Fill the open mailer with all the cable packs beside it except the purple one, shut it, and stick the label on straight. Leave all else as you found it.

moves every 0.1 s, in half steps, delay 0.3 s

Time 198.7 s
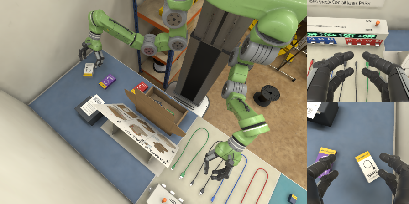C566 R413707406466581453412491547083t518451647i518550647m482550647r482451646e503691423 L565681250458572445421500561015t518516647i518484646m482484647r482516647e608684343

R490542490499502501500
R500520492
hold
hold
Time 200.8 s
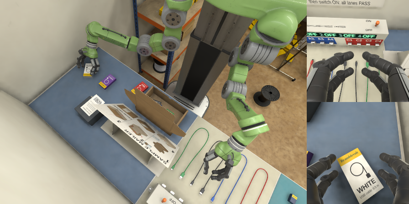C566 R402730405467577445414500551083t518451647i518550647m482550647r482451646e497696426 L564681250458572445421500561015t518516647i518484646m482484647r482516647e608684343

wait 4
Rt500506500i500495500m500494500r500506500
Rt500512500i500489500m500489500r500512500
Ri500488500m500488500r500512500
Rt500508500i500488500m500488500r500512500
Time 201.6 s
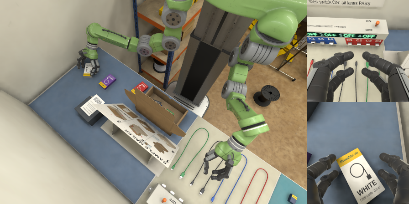C566 R402731405467577445414500551083t518451647i518550647m482550647r482451646e497696426 L564681250458572445421500561015t518516647i518484646m482484647r482516647e608684343

Ri500489500m500490500r500505500
Rt500504500i500495500m500501500r500499500
Rt500505500i500495500m500503500r500498500
Rt500505500i500498500
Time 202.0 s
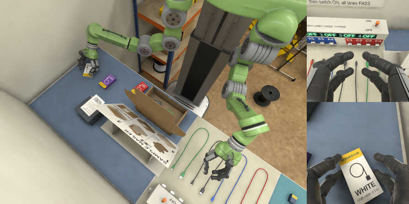C566 R402731405467577445414500551056t518463647i518536647m482536647r482464647e497696426 L564681250458572445421500561015t518516647i518484646m482484647r482516647e608684343

Rt500507498i500489497m500487498r500512498
Rt500515496i500476493m500471494r500527494
Rt500501500i500501500m500497500r500504500
Rt500496501m500497500r500504500
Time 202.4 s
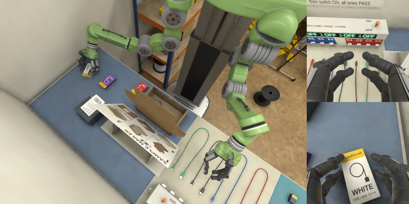C566 R402731405467577445414500551047t518468647i518532647m482539647r482462647e497696426 L564681250458572445421500561015t518516647i518484646m482484647r482516647e608684343

R507488510
R516472526m500496500r500505500
R523452533m500495500r500506500e507494510
R525434535m500494500r500507500e500488511
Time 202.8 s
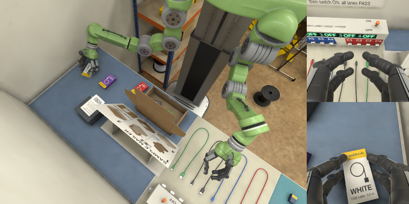C566 R402730406467577445414500551042t518470646i518529646m482534647r482465646e497696426 L564681250458572445421500561015t518516647i518484646m482484647r482516647e608684343

R528420523500500497500m500493500
R535410502499500493500r500507499
R543408484499500490500m500492499r500508499
R547406472499500487500m500491498
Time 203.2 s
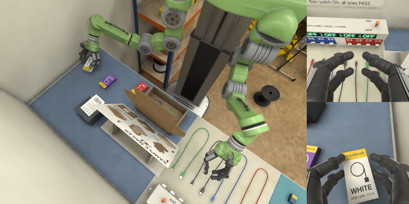C566 R407717412467577445414500551045t518469646i518531646m482535647r482466647e499693428 L564681250458572445420500561015t518516647i518484646m482484647r482516647e608683343

R548408463499502487500r500509499
R548412460499502490500m500490498r500510499
R552414456499500493500e515458486
R554418452500500494500m500490498r500511498e515466483 Le497508494
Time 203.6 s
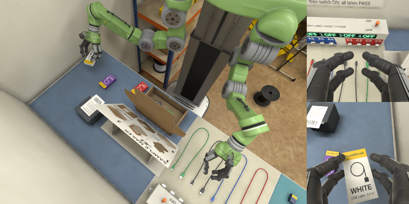C566 R417698407472579445415507553046t518469646i518531646m482534647r482466647e501684426 L564681250458572445420501561015t518516647i518484646m482484647r482516647e608684343

R557424446503500500500e518478481
R564436440506500503500m500489498r500512497e528490477
R570456434505500509500
R577484430508500514500m500488497r500513497
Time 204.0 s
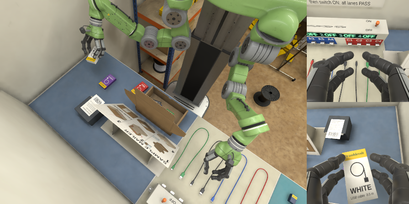C566 R428681397473580446416508554046t518469646i518531646m482533647r482466647e505678423 L565682250458572444420501561015t518516647i518484646m482484647r482516647e608685343

R581512434508498517500
R581536440507498519500m500487497r500514497
R579550444507498519500
R578556448505498517500m500486497
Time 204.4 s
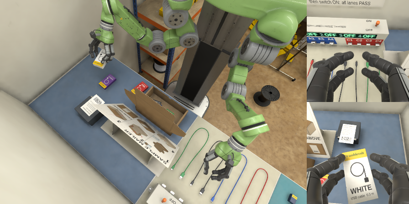C566 R443677383464580452416495555046t518469646i518531646m482533647r482466647e517684418 L565682250458572445420500561015t518516647i518484646m482484647r482516647e608685342

R579558453504500513500r500515496
R582556456503500509500m500485497
R582552456503498506500r500516496
R583546454500498503500
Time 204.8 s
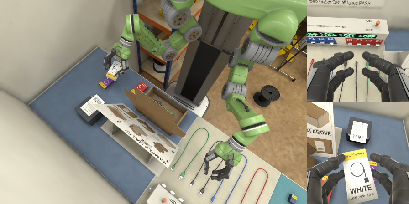C566 R460688371453576456418482555046t518469646i518531646m482533647r482467647e533700420 L565682250458572445420500561015t518516647i518484646m482484647r482516647e608685342

R585540453497498500500m500484497
R586534451496498496500r500517496e502488569 Le500502500
R586526449493498493500m500483497
R585518444493498490500
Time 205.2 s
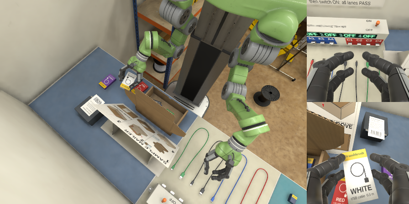C566 R478698361451575456419479554046t518469646i518531646m482533647r482467647e542705433 L565682250458572445420500561015t518516647i518484646m482484647r482516647e608685342

R584514440492498486500m500482497r500518496
R582508436489498483500
R574502441489498483500r500519496
R561498451491498484500m500481496
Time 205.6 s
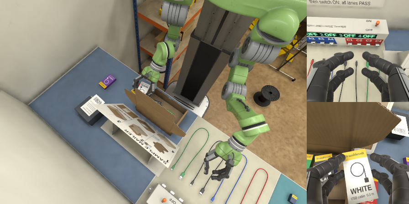C566 R496703349456576452417486555046t518469646i518531646m482533647r482467647e535703438 L565681250458572445420500561015t518516647i518484646m482484647r482516647e608685342

R541498467492498488500
R517498486r500520496
R504498499m500480496
hold
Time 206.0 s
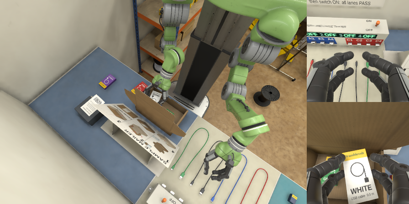C566 R509704338464577447416499555046t518469646i518531646m482533647r482467647e531703432 L565682250458572445420500561015t518516647i518484646m482484647r482516647e608685342

Rm500479495r500521495
hold
Rm500479495
R499500501r500522495
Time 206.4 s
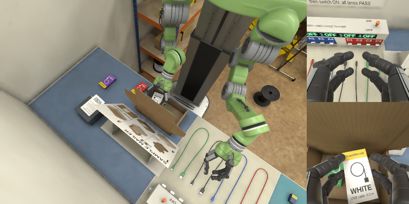C566 R510703337465577446416500554046t518469646i518531646m482533647r482467647e531703432 L565682250458572445421500561015t518516647i518484646m482484647r482516647e608685342

Rm500478494
R500500503
Rr500523494
Rm500477494
R501504501
R497528497500496500500r500524494
R493552496500494500500
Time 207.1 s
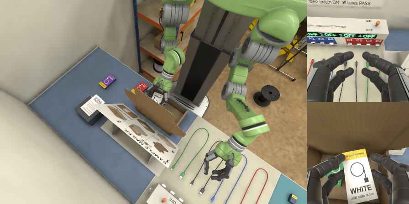C566 R509704337465577446416500554046t518469646i518531646m482533647r482467647e532703432 L565682250458572445421500561015t518516647i518484646m482484647r482516647e608685342

R494558497499494501500m500476493r500525493
R499552499
R499542501
R500530503r500526493
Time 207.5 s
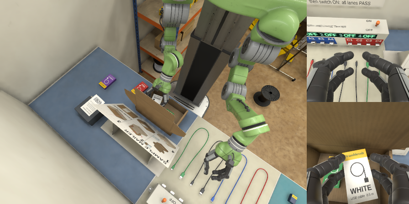C566 R509711336466577445415500552046t518469646i518531646m482533647r482467647e532704437 L565682250458572445421500561015t518516647i518484646m482484647r482516647e608685342

R500516503m500476493
Rm500475493r500526492
Rr500527492
R501500501
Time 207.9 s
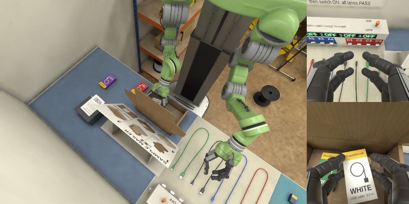C566 R508720336466576445414499551046t518469646i518531646m482532647r482467647e533705440 L565682250458572445421500561015t518516647i518484646m482484647r482516647e608685342

Rt500496500i500504500m500478494r500524493
Rt500491500i500509500m500484495r500518494
Rt500486500i500514500m500491497r500510496
Rt500486500i500514500m500496498r500505498
Ri500510500m500499499r500502499
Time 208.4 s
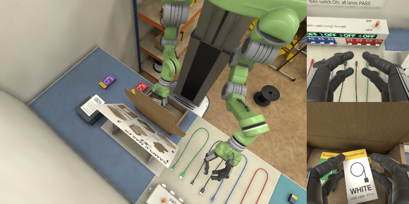C566 R508720336467576445414500551052t518466646i518534646m482533647r482467647e533705440 L565682250458572445421500561015t518516647i518484646m482484647r482516647e608685342

Rm500501500r500499500
Rm500503500r500497500
Rm500505501r500495501
Rm500507501r500493501
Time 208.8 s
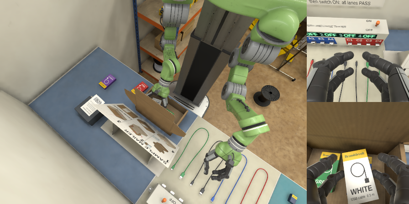C566 R508720336467576445414499551079t518452646i518547647m482535646r482466645e533705440 L565682250458572445421500561015t518516647i518484646m482484647r482516647e608685342

Rm500510501r500490501
Rm500508500r500491500
Rm500506500r500493500
hold
hold
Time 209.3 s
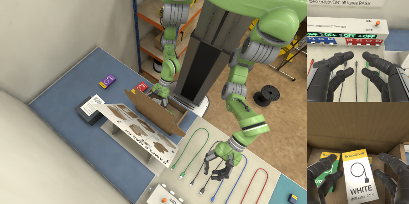C566 R508720336467576445414499551080t518452646i518548647m482544647r482457647e533705440 L565682250458572445421500561015t518516647i518484646m482484647r482516647e608685342

R501496501
R501474501
R503448506500498500500
R504430518501492499500
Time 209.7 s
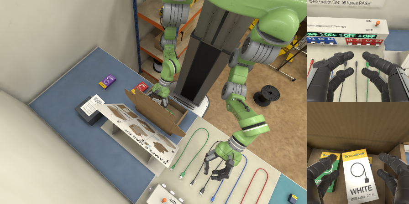C566 R508720336467576445414499551080t518452646i518548647m482548647r482452647e532705440 L565682250458572445421500561015t518516647i518484646m482484647r482516647e608685342

R501420533503486494500
R497412541503486494500
R494408547503488497500
R493408551500490500500
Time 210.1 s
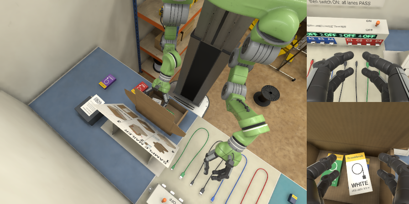C566 R509706339471577443411501546080t518452646i518548647m482548647r482452646e533702437 L565682250458572445421500561015t518516647i518484646m482484647r482516647e608685342

R493410551497490503500
R490412548495490510500e511472495 Le500502500
R491440531497494508500
R495476513
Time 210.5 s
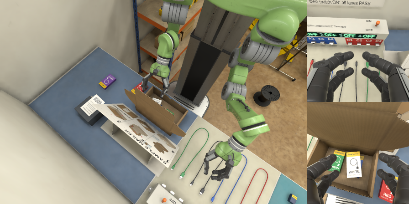C566 R508689348476577441408501539080t518452646i518548647m482548647r482452646e536697437 L565682250458572445421500561015t518516647i518484646m482484647r482516647e608685342

hold
hold
hold
hold
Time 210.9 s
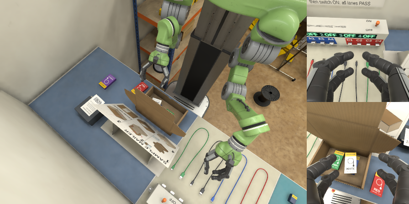C566 R506678353475575439407498536080t518452646i518548647m482548647r482452646e537692436 L565681250458572445420500561015t518516647i518484646m482484647r482516647e608685342

B495508500
B486521500
B478533500
B473540500
R517494500500500503500 B473541500
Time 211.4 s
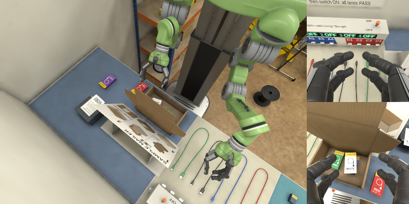C566 R507679353475575439407499536080t518452646i518548647m482548647r482452646e539692436 L565682250458572445420501561015t518516647i518484646m482484647r482516647e609685342

B476536500
B484524500
B492510499
B491500491
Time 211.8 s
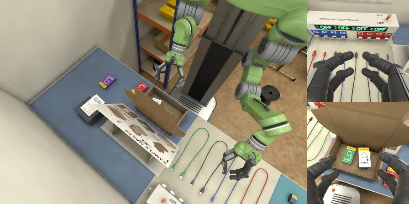C566 R528678354475575439407498536080t518452646i518548647m482548647r482452646e557692436 L586681251458572445420500561015t518516647i518484646m482484647r482516647e628685343

R484504501 B479495477
B464494462
B452494450
B444494443
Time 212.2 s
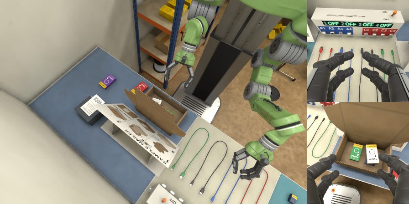C566 R534679356474576440407498538080t518452646i518548647m482548647r482452646e568692441 L590682252457572446422500562015t518516647i518484646m482484647r482516647e635685346

B443494442
B448495446
B458495455
B472496469
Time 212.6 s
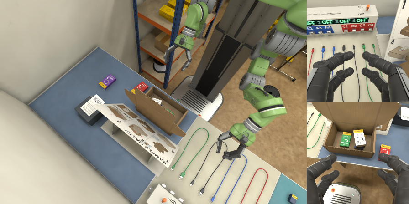C566 R537678385466575444413498549080t518452646i518548647m482548647r482452646e580692462 L579681274450572451431500572015t518516647i518484646m482484647r482516647e635685358

B487498485
hold
hold
L499502497
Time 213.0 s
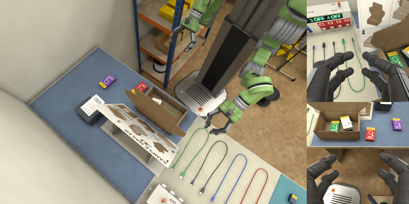C566 R544678413458575449421498561080t518452646i518548647m482548647r482452646e597692482 L570681298444572459441501581015t518516647i518484646m482484647r482516647e637685372

hold
hold
hold
hold
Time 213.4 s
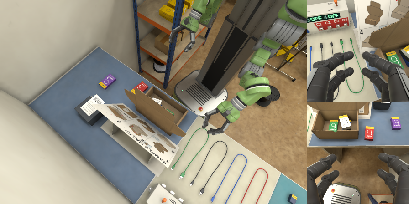C566 R543679411458575449421498561080t518452646i518548647m482548647r482452646e596692482 L569682296444572459441500581015t518516647i518484646m482484647r482516647e637685372

hold
hold
R477512487500498500500t500502500i500498500m500499500r500502500
R453524473500494500500t500505500i500495500m500495500r500505500
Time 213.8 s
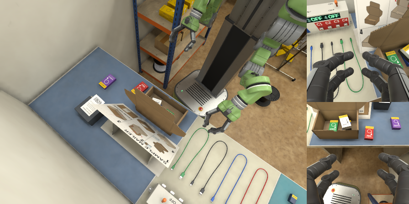C566 R543678412458575449421498561080t518452646i518548647m482548647r482452646e596692482 L570681297444572459441500581015t518516647i518484646m482484647r482516647e637685372

R434534462500492500500t500502500i500498500m500498500r500502500
R426538456500492500500e461520448
R421540453498492499500m500501500
R421540453498490499500i500501500r500499500
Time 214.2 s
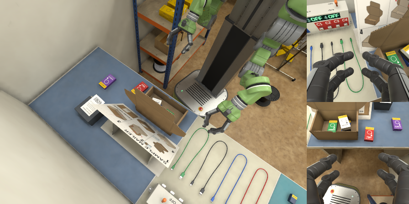C566 R538681409460576448420498560077t518454646i518546647m482547647r482454646e595694478 L569681297444572459441500581015t518516647i518484646m482484647r482516647e637685372

R422540455500490500500
R422540455500492500500
R423540454499492502500
R423540454499492502500
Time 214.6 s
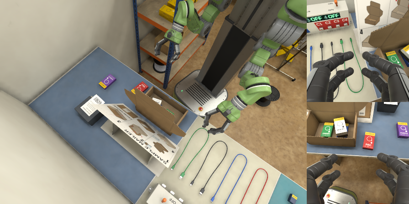C566 R522690398465576446416499554075t518454646i518545647m482545647r482455646e586697467 L569682296444572459441500581015t518516647i518484646m482484647r482516647e637685372

R423542454500492500500
R426542456498492499500
R438546460499494502500
R454550467499496502500
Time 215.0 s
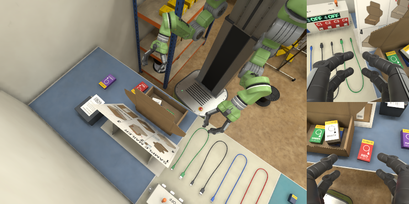C566 R503700387470577444412500548075t518454646i518546647m482546647r482455646e571698457 L569681297444572459441500581015t518516647i518484646m482484647r482516647e637685372

R474550476
R488546484
R496528491
R501510498
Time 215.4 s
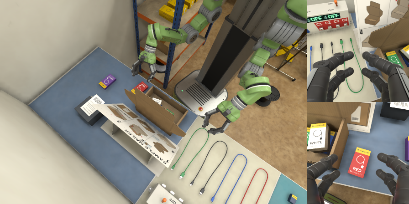C566 R490711378473577443410501544075t518454646i518546647m482546647r482455646e564699453 L569682296444572459441500581015t518516647i518484646m482484647r482516647e637685372

R502500501499500502500
hold
R500502500
R496524491
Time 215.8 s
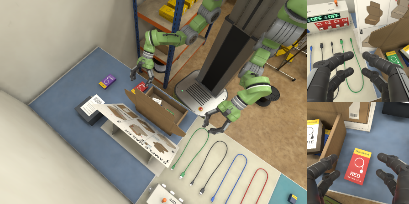C566 R489716377472577442410500544075t518454646i518546647m482546647r482455646e564700453 L569681297444572459441500581015t518516647i518484646m482484647r482516647e637685372

R491544483
R492550482500498500500
R493544484
R494538487
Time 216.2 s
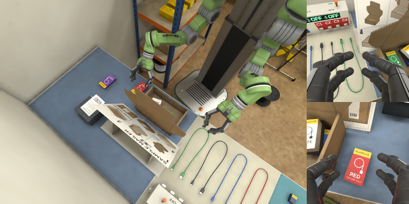C566 R489719376472577442410500543075t518454646i518546647m482546647r482455646e564700453 L569681297444572459441500581015t518516647i518484646m482484647r482516647e637685372

R495528488
R499516495
hold
R502500501
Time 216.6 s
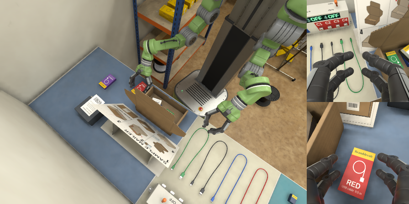C566 R486730371473577442410500543075t518454646i518546647m482546647r482455646e564702451 L569682297444572459441500581015t518516647i518484646m482484647r482516647e637685372

hold
Rt500503500i500497500m500497500r500503500
Rt500509500i500492500m500492500r500509500 L495494501499508502500
Rt500512500i500488500m500488500r500512500 L487490502500516504500
Rt500512500i500488500m500488500r500512500 L481486501500522507500
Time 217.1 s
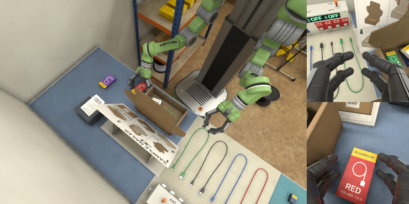C566 R486731371473577442410500543075t518454646i518546647m482546647r482455646e564702451 L569681297444572459441500581015t518516647i518484646m482484647r482516647e637685372

Rt500504499i500494499m500494499r500506499 L477484500500526507500
Rt500511498i500483496m500482496r500518496 L477484500500528507500
Rt500519494i500471490m500468490r500532490 L476484502500528507500
Rt500523493i500467488m500462487r500537487 L474484501499528509500
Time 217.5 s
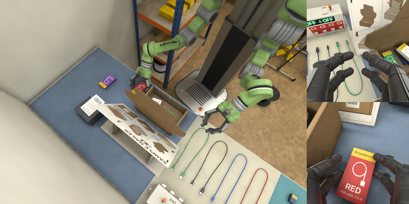C566 R486731371473577442410500543054t518465646i518536647m482537647r482464647e564702451 L566680297438570465450499587015t518516647i518484646m482484647r482516647e636684370

R501496505t500511497i500483495m500468491r500531491 L474484501499528509500
R508480518t500485505i500521507m500496500r500502501 L474484501499528509500
R516462532i500528510m500495500r500503501 L476484502500530507500
R518444538 L477482500500530507500
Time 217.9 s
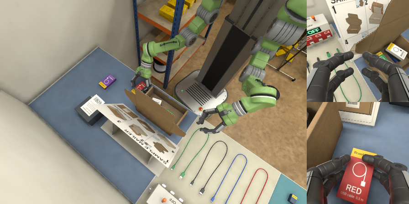C566 R486731371473577442410500543003t518487640i518506637m482534646r482467646e564702451 L559676297428566481472497596015t518516647i518484646m482484647r482516647e634680362

R516428532t500495501i500510502m500493500r500506500 L475482499499528509500
R513416505m500492500r500507500 L474486501499528509500
R515414474r500508499 L472484500502528508500
R527434444m500491499r500509499 L472484500500528507500
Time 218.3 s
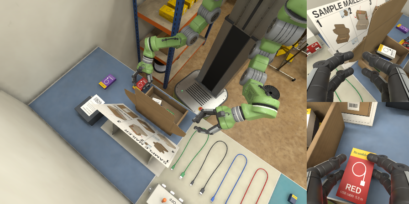C566 R489722377472576442410500543044t518469646i518529646m482535647r482464647e566701454 L553673297422562498494495600015t518516647i518484646m482484647r482516647e631676355

R544460424m500490498r500510499 L472484500499528509500
R556480414m500489498r500510499 L475484499499528509500
R562486416r500511498 L476482502500528507500
R563494418m500488498r500512498 L476484502500528507500
